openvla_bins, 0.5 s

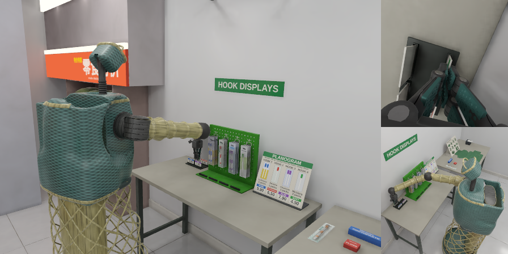R 56 255 2377, -1 98 21, 73 -14 67, 2. Base. Camera 798, 2 -98 -21

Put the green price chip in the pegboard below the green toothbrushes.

129 128 127 128 128 128 0 128 128 128
